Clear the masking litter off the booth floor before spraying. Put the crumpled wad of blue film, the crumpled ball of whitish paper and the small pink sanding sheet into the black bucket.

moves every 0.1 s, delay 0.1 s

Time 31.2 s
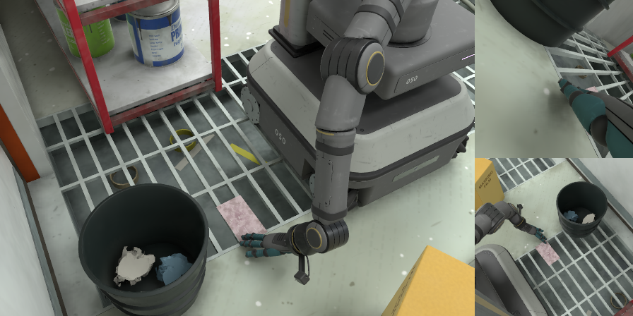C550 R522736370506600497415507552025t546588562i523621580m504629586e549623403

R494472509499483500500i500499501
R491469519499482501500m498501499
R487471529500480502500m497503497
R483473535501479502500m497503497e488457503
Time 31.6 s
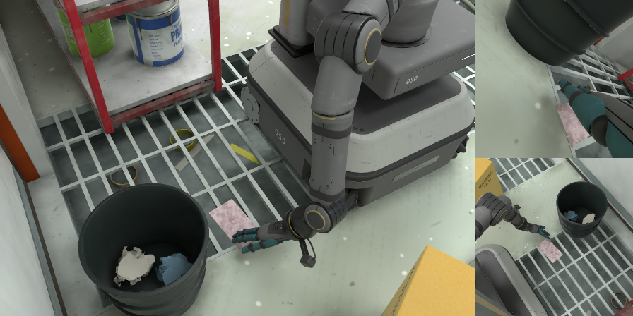C550 R519728373506600497406507533023t546588562i523621581m506626588e545610402

R481475539501478503500m498502498
R480476540501477503500
R480477540501477503500
R481477539501478503500e483473518
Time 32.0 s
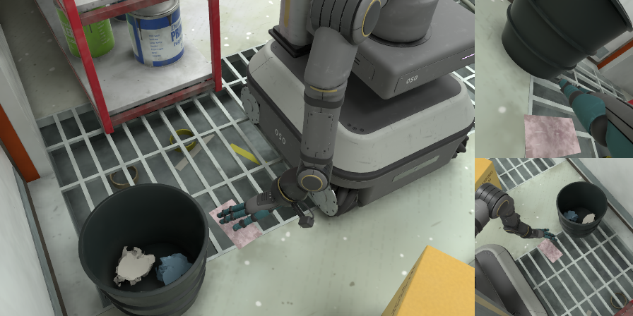C550 R512719386503600499400503507024t546588562i523621581m504629586e541597403

R484480534501480503500
R487483528501483502500
R491488519500488501500
hold
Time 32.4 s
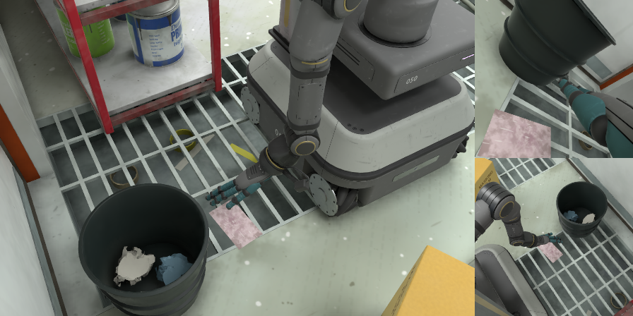C550 R507713397500600500401500484024t546588562i523621581m504629586e536589409

hold
hold
R500500500
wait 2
Rt509493504i499496505m500498502
Rt519472517i497487512m500490509
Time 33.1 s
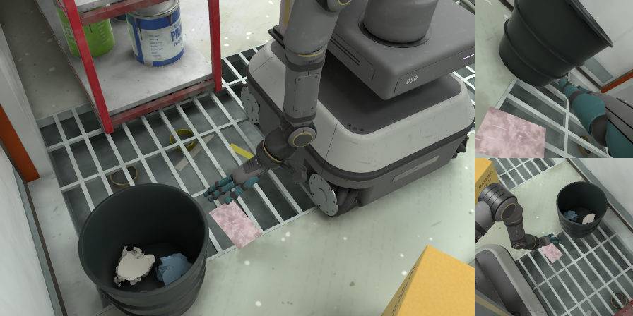C550 R505712398500600500402500481024t546588562i523621581m504629586e534587411

Rt512447532i496480517m500476516
Rt483428537i496475517m500471515
Rt451427525i498482511m500473510
Rt454452511i499488506m500483504
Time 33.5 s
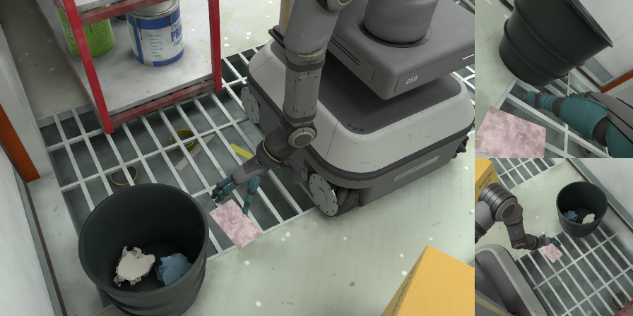C550 R505712398500600500402500481052t560540593i519601598m504606601e534587411

Rt472474499
Rt490490497
R500500500500499500500t495502500i500497501m500497500
R498505498500495500500t497510500i500492501m500492500
